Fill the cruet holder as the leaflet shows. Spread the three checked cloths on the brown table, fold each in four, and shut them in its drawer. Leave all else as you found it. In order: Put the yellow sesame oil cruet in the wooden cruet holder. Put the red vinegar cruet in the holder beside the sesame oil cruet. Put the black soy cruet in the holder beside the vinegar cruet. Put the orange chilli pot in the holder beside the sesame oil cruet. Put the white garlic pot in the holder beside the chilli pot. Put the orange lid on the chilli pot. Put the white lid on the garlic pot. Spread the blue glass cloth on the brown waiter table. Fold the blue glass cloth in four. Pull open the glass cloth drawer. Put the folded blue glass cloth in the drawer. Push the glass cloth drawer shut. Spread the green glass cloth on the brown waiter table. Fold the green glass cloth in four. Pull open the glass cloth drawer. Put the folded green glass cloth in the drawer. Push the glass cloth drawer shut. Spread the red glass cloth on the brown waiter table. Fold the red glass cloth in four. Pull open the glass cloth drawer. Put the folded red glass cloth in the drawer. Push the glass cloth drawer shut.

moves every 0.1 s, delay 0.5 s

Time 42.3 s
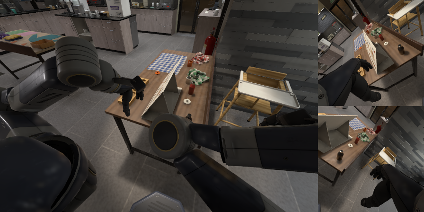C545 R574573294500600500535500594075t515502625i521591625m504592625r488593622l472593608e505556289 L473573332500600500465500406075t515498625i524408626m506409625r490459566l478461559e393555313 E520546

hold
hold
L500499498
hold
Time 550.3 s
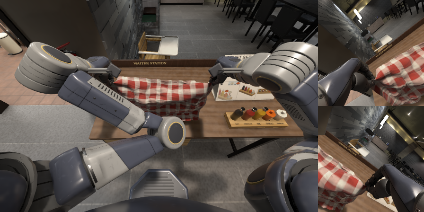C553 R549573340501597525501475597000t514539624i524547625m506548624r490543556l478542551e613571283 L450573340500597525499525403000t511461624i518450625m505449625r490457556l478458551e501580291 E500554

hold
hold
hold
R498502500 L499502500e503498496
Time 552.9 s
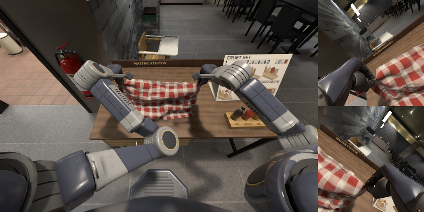C553 R549597364499597525500475597000t514539624i524547625m506548624r490543556l478542551e607587283 L449597365500597524500524403000t511461624i518450625m505449625r490457556l478458551e497593286 E500554

R499513515 L499513515
R498514514 L498513514
R499514514 L498514514
R499513515 L499514515
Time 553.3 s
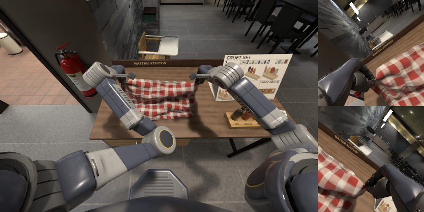C553 R549604372499597525500475597000t514539624i524547625m506548624r490543556l478542551e604589285 L449604373500597524500524403000t511461624i518450625m505449625r490457556l478458551e495595287 E500554

R499513515 L499514515
R499513515 L499514515
R499513515 L499514515
R499513515e494499508 L499513515e495498507
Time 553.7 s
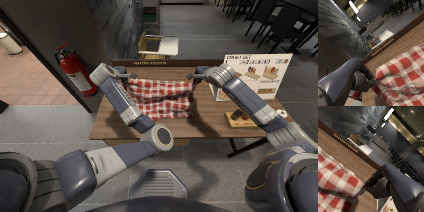C553 R549610379499597525500475597000t514539624i524547625m506548624r490543556l478542551e602590287 L449610380500597524500524403000t511461624i518450625m505449625r490457556l478458551e493595289 E500554

R499514515 L499513514e495497507
R499514515 L499513514
R499514514 L499514515
R499513514 L499514515
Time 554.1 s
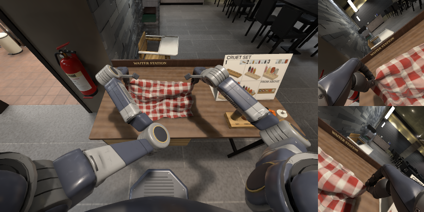C553 R549616386499597525500475597000t514539624i524547625m506548624r490543556l478542551e599592290 L449616386500597524500524403000t511461624i518450625m505449625r490457556l478458551e490597291 E500554

R499513515 L500514515
R499513515 L500514514
R500514515 L499513514
R499514514 L499514515
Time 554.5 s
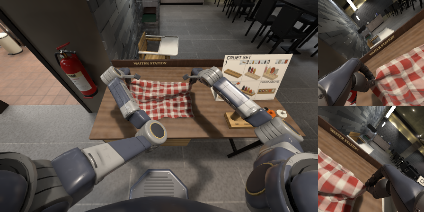C553 R549624394499597525500475597000t514539624i524547625m506548624r490543556l478542551e596592293 L449624394500597524500524403000t511461624i518450625m505449625r490457556l478458551e488597294 E500554

R499513514 L499514515
R499513515 L499514515
R499513515 L499513514
R499514514 L499513514
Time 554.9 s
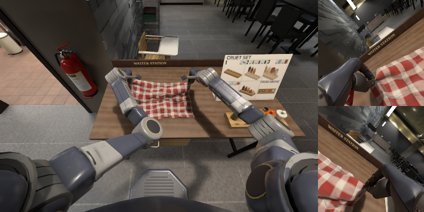C553 R549630401499597525500475597000t514539624i524547625m506548624r490543556l478542551e593593296 L449630401500597524500524403000t511461624i518450625m505449625r490457556l478458551e484597297 E500554

R500514514e487495513 L499513514e488494512
R500513514 L499514514e487493513
R500514514 L499515514
R499515512 L499516512
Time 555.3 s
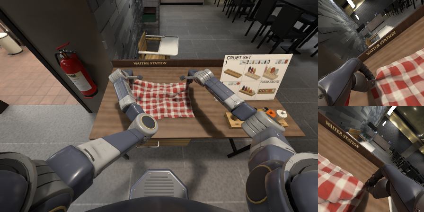C553 R549637408499597525500475597000t514539624i524547625m506548624r490543556l478542551e588593300 L449637408501597524500524403000t511461624i518450625m505449625r490457556l478458551e480596301 E500554

R499516510 L500516510
R499515508 L500514508
R500512505 L499512506
R500508503 L499509503
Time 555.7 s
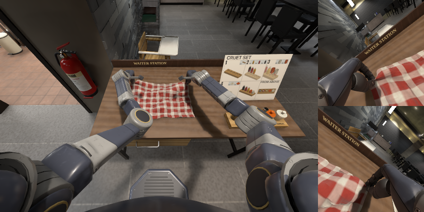C553 R549643414499597525500475597000t514539624i524547625m506548624r490543556l478542551e582591305 L449642414501597524500524403000t511461624i518450625m505449625r490457556l478458551e475594305 E500554

R500505501 L500505501
R499502500
L499500498
hold
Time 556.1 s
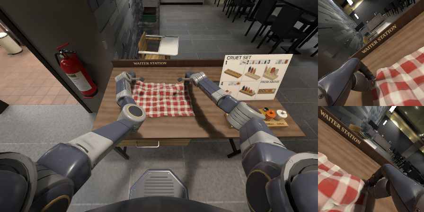C553 R549651420499597525500475597000t514539624i524547625m506548624r490543556l478542551e575591309 L450651420500597524500524403000t511461624i518450625m505449625r490457556l478458551e468593309 E500554

hold
hold
hold
R500498497 L500498498
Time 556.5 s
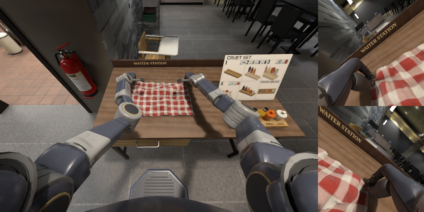C553 R549654422499597525500475597000t514539624i524547625m506548624r490543556l478542551e572591310 L450654422501597525500525403000t511461624i518450625m505449625r490457556l478458551e466593310 E500554

hold
hold
L500499498
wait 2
Rt504527488i496489495m499490494r500500501 Lt507472487i502513494m500512493
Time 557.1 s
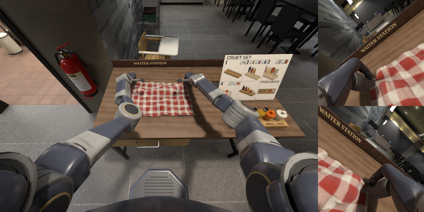C553 R549654422499597525500475597000t514539624i524547625m506548624r490543556l478542551e572591310 L449654422501597525500525403000t511461624i518450625m505449625r490457556l478458551e466593310 E500554

Rt502509496i500506501m500504499r500499504l501499503 Lt505490495i504501498m501498497r500501502l500500502
Rt501488500i500519502m500519501r500498508l501498507 Lt503512500i504483501m501483500r500502507l501503505
Rt499480501i499524501m500524501r500499506l500498505 Lt502520500i503479501m501480500r500502509l501504506
Rt499478501i499520499m500522500r500500502 Lt501522501i502479500m500481501l501502506
Rt500489500i499511499m500510500r500500502l500500502 Lt500511500i501490499m500491500r500501503
Li500497500r500500501
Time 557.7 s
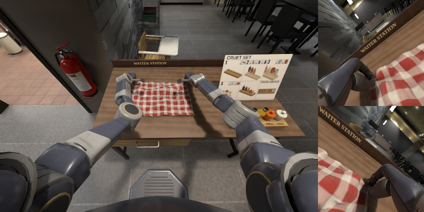C553 R549654422499597525500475597000t515539624i525547625m506548625r490543556l478542551e572591310 L450654422501597525500525403000t512461624i519449625m505449625r490457556l478458551e466593310 E500554

hold
Rm500499500r500499501l500500501
Rr500499501
hold
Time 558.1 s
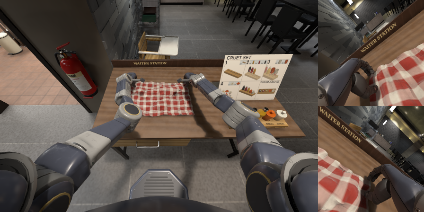C553 R549654422499597525500475597038t515520624i524572625m507574625r490541563l478539557e572591310 L450654422500597525500525403038t515480624i524427625m506426625r490460565l479462558e466593310 E500554

Rr500500501
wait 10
R500495498 L499495498
R501489498 L498489498
R502483498 L497482498500501500500
R502479497499500499500 L495478497
R503476494 L493476494
R504476490499500499500 L492477490499501500500e509494500
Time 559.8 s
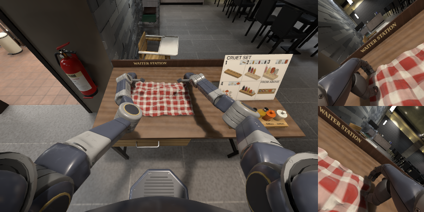C553 R549654422499597525500475597041t515519624i524574625m507574625r490540566l478539559e572591310 L450654422500597525500525403040t515481624i523426625m506425625r490460566l479461559e466593310 E500554

R506480485497500500500e517493495 L491480484496502501500
R507484480494500500500 L490484480494502501500
R507487477493500500500 L488488476494502500500
R506489475493500500500 L487490474494502500500
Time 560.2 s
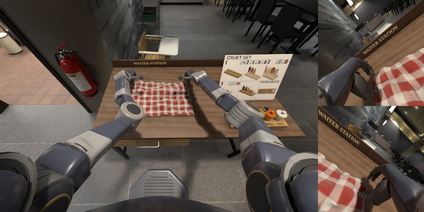C553 R550648421500597525500475597041t515519624i524574625m507574625r490540566l478539559e576590309 L448647422501597525500525403040t515481624i523426625m506425625r490460566l479461559e468592310 E500554

R507489474494500500500 L487490474493503500500
R507489474494500500500 L487489475493503500500
R507489474493500500500e514495492 L487489475494502500500
R507489474493500500500e514493492 L488490474494502500500
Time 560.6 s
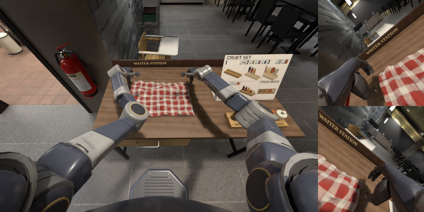C553 R553639415501598520500480598041t515519624i524574625m507574625r490540566l478539559e584587307 L445639416500598520497520402040t515481624i523426625m506425625r490460566l479461559e472591309 E500554

R507491477494500500500 L489491477494503500500
R505492481495500500500 L491493481495502500500
R503494487496500500500 L493495487496501500500
R502496492 L496497491497501500500
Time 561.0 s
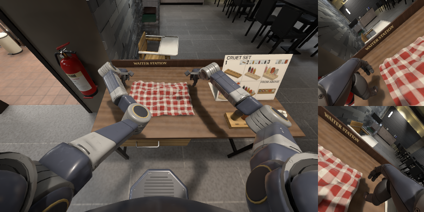C553 R556634404500599511500489599041t515519624i524574625m507574625r490540566l478539559e591587301 L439634404501599511493511401040t515481624i523426625m506425625r490460566l479461559e474591308 E500554

R500498495499500500500
L499499498
R499499499
hold
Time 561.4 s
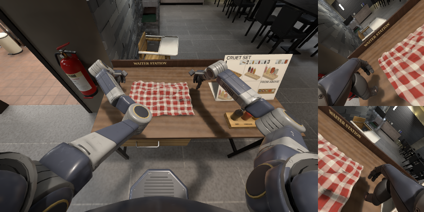C553 R559631394500600502500498600041t515519624i524574625m507574625r490540566l478539559e597585297 L434630395500600503490503401040t515481624i523426625m506425625r490460566l479461559e475591308 E500554

hold
hold
hold
R500499500 L499500500
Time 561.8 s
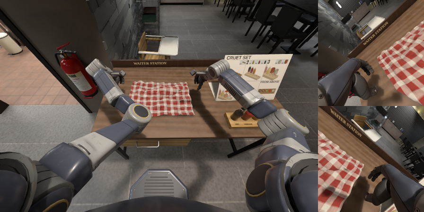C553 R560630392500600500500500600041t515519624i524574625m507574625r490540566l478539559e598585296 L434630392500600500489500401040t515481624i523426625m506425625r490460566l479461559e475591308 E500554

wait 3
L502500496500503500500t500498500i500502500m500501500e502498501
L504501493500506500500t501488498i500506499m500505499r500500498l500499499
L506502489500509500500t500496500i500502500m500502500r499500500l500499500
L509504486500512500500t501488498i500506499m500506499r500500499l500500499
L511505483500515500500t500505502i500498501m500499501r500500501l500501501
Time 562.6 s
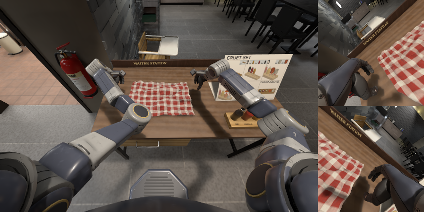C553 R560630392500600500500500600041t515519624i524574625m507574625r490540566l478539559e597585297 L433630393500600500489500401040t515481624i523426625m506425625r490460566l479461559e474591308 E500554

L511505482500517500500t500506501r500500501
L512506481500518500500l500500501
L512505481500518500500i500499500
L512505481500517500500e501504496
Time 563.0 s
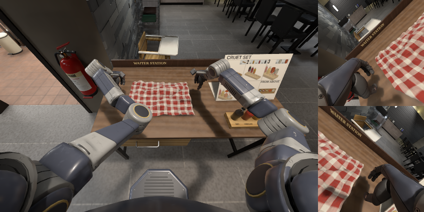C553 R560629392500600500500500600041t515519624i524574625m507574625r490540566l478539559e597585297 L435630390500600500481500402029t515474623i523430625m506428625r490460565l479460559e475591307 E500554

L512505481500517499500
L513506481500518499500
L512506481500517500500
L512505481500517500500
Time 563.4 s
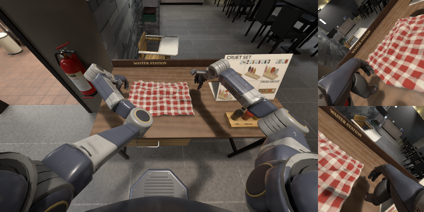C553 R560629392500600500500500600041t515519624i524574625m507574625r490540566l478539559e598585297 L440633383500600500457500410035t515478624i523428626m506428625r490460566l478461560e476595305 E500554

L512506481500517500500
L510505483500515500500
L508504486499513500500
L506502490499509499500
